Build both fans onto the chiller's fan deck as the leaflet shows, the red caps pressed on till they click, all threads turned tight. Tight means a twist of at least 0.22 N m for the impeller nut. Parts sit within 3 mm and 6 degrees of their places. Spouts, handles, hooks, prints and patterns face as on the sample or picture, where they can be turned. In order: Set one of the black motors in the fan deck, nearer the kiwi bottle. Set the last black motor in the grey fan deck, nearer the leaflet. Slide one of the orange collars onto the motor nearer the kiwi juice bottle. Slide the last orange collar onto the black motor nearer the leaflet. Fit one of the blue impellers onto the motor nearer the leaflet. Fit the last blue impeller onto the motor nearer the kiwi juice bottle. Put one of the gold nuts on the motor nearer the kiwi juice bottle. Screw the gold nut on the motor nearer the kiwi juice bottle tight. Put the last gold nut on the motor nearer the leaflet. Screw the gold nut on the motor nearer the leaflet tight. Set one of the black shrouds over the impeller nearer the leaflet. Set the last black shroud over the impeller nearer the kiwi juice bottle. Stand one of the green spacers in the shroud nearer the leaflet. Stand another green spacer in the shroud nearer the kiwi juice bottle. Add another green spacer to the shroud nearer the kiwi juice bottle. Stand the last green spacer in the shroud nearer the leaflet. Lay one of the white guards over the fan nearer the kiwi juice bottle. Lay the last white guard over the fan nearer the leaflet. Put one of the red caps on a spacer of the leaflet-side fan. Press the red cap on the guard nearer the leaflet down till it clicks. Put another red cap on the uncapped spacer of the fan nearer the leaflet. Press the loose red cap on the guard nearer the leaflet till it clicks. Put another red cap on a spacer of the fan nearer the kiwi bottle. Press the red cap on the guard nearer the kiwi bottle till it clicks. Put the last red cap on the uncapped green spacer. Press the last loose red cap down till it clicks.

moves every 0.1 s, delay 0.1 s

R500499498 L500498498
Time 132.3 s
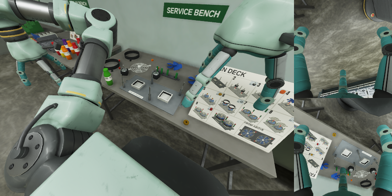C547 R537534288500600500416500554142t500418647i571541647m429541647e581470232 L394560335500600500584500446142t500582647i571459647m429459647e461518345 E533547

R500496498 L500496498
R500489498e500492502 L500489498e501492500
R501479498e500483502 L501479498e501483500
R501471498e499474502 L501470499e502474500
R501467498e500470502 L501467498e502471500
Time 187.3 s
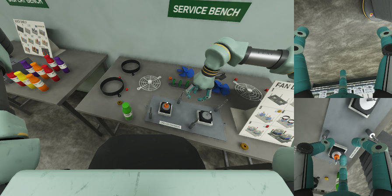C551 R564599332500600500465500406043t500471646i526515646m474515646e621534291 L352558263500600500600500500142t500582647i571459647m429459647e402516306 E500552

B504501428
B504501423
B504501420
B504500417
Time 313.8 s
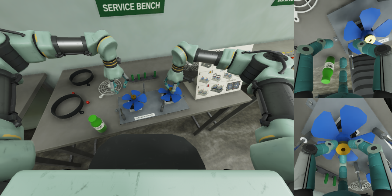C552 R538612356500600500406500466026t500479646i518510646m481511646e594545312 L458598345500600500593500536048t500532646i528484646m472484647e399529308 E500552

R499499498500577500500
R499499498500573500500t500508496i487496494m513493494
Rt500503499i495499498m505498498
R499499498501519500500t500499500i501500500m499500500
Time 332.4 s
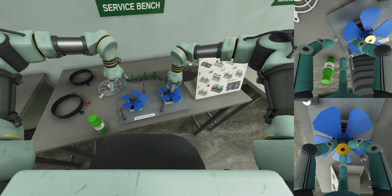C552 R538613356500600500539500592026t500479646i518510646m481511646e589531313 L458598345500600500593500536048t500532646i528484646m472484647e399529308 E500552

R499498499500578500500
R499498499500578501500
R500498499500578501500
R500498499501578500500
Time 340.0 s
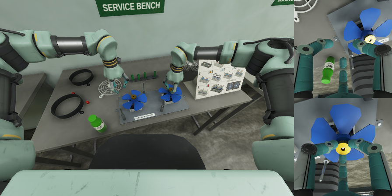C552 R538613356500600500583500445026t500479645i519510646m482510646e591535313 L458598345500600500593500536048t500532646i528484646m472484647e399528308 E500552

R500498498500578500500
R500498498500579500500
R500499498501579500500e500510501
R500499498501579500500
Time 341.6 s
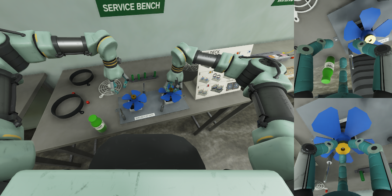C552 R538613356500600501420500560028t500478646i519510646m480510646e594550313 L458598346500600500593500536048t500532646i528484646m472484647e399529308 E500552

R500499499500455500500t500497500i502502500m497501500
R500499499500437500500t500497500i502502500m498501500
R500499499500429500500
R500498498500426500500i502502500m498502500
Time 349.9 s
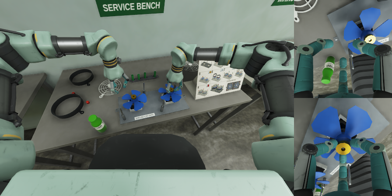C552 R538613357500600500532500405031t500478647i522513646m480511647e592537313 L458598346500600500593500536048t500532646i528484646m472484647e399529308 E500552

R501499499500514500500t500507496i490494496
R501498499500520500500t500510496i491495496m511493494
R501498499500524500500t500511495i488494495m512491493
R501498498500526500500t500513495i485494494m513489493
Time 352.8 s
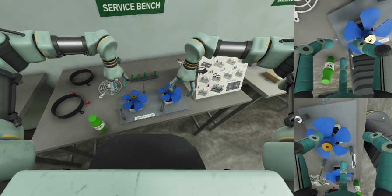C552 R551600340500600501452500412108t500438647i554531647m447531647e610532301 L458598346500600500593500536048t500532646i528484646m472484647e399529308 E500552

R540499449500532500500
R530500460499523500500
R518500474499514500500m499500500
hold
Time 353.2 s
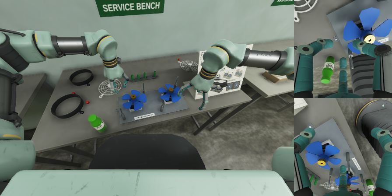C551 R562600327500600501428500430126t500429647i561535647m438536647e622534290 L458598346500600500593500536048t500532646i528484646m472484647e398529309 E500552

hold
hold
hold
hold
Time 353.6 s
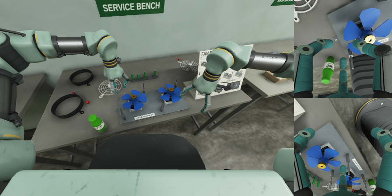C552 R563600326500600500427500432126t500429647i561535647m438536647e623534288 L458598346500600500593500536048t500532646i528484646m472484647e399529308 E500552

B500500501
B501500505
B502501513
B503502522
B503503531
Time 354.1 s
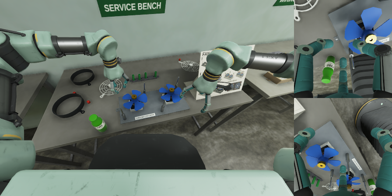C551 R563600326500600500427500432126t500429647i561535647m438536647e622534289 L458598346500600500593500536048t500532646i528484646m472484647e398529309 E500552

B504503539
B506504547
B507504554
B507505560
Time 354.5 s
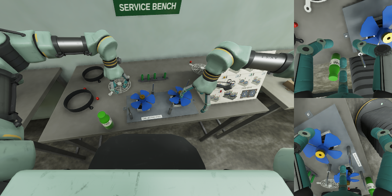C551 R563600326500600500427500432126t500429647i561535647m438536647e622534289 L458598346500600500593500536048t500532646i528484646m472484647e398529309 E500552

B508506566
B509506572
B509506577
B509507580
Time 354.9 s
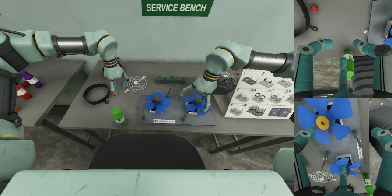C552 R563600326500600500427500432126t500429647i561535647m438536647e620534293 L458598346500600500593500536048t500532646i528484646m472484647e395529306 E500552

B510508583
R499498498 B510508585
B510507587
B510507587
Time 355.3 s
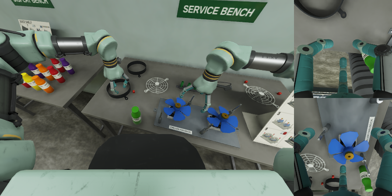C552 R563600326500600500427500432126t500429647i561535647m438536647e620534293 L458598346500600500593500536048t500532646i528484646m472484647e395529305 E500552

B510507586
B510508584
B510508582
B509507580
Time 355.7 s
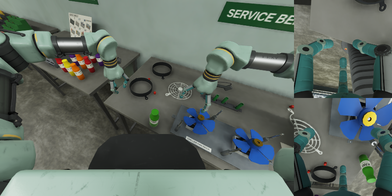C552 R563600325500600500427500432126t500429647i561535647m438536647e623534288 L458598346500600500593500536048t500532646i528484646m472484647e398529308 E500552

B509506576
B508506570
B508506564
B507505558
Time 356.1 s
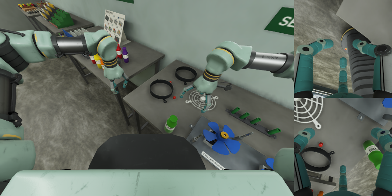C552 R563600325500600500427500432126t500429647i561535647m438536647e621534291 L458598346500600500593500536048t500532646i528484646m472484647e396529306 E500552

B506504552
B505503545
B504503537
B504502528
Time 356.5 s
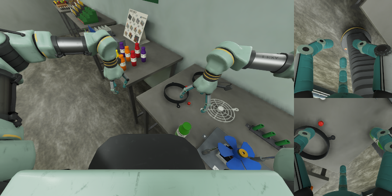C552 R563600325500600500427500432126t500429647i561535647m438536647e623534288 L458598346500600500593500536048t500532646i528484646m472484647e399529308 E500552

B502502519
B501501511
B502501505
B508502506
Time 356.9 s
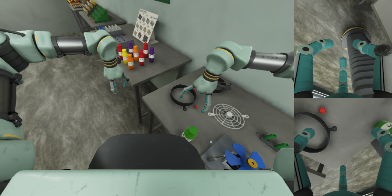C552 R563600325500600500427500432126t500429647i561535647m438536647e623534289 L458598346500600500593500536048t500532646i528484646m472484647e399529308 E500552

B517505512
B526509520
B535512525
B541515530
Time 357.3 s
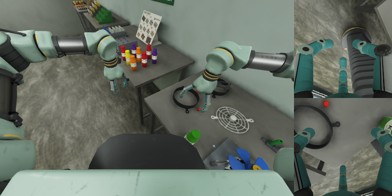C551 R563600327499600501427500432126t500429647i561535647m438536647e621535291 L457598347499600501593500536048t500532646i528484646m472484647e397529311 E500552

B546517534
B548518536
B548517536
B546517535
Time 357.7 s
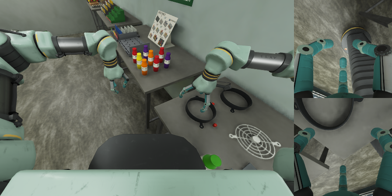C552 R563600326500600500427500432126t500429647i561535647m438536647e622534288 L457599346500600500593500536048t500532646i528484646m472484647e398529308 E500552

B543515533
B538513528
B530511523
B522508517
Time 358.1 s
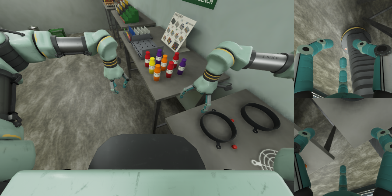C552 R563600325500600500427500432126t500429647i561535647m438536647e623534287 L458598345500600500593500536048t500532646i528484646m472484647e399528307 E500552

B513504510
hold
hold
hold
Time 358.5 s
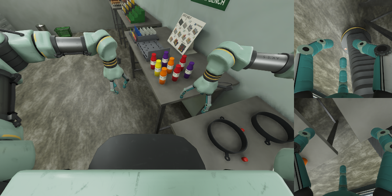C552 R563600324500600500427500432126t500429647i561535647m438536647e624534287 L458598345500600500593500536048t500532646i528484646m472484647e399528307 E500552

hold
hold
hold
hold
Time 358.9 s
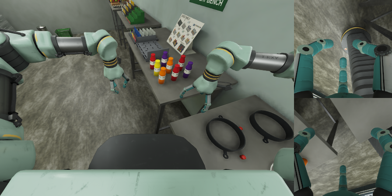C551 R563600326500600500427500432126t500429647i561535647m438536647e622534289 L458598346500600500593500536048t500532646i528484646m472484647e398529309 E500552

hold
hold
hold
hold
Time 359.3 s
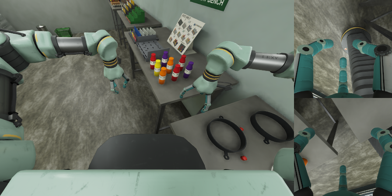C552 R563600325500600500427500432126t500429647i561535647m438536647e623534288 L458598346500600500593500536048t500532646i528484646m472484647e399529308 E500552

hold
hold
hold
R508497497500501500500
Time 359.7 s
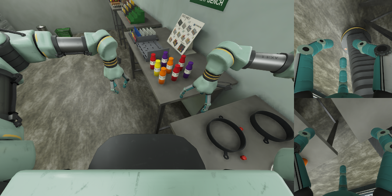C551 R563600326500600500427500432126t500429647i561535647m438536647e623534289 L458598346500600500593500536048t500532646i528484646m472484647e398529308 E500552

R519495495500502500500
R538498492500504500500
R554503489500507500500
R565507487500510500500
